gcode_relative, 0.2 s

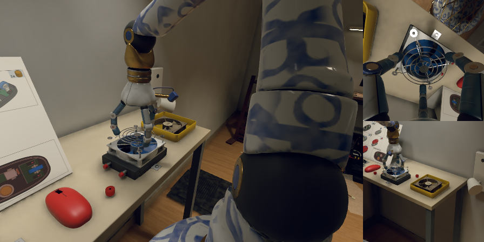R 375 -230 88, 0 -1 -100, 17 98 -1, 99, tips 0 -56 147, 50 29 146, -52 28 147. Base. Camera 132 204 342, 25 -89 -38, -94 -31 11

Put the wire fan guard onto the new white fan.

G91 G1 X-0.5 Y-0.4 Z-3.4 A0.0 B0.0 C0.3 S83.7
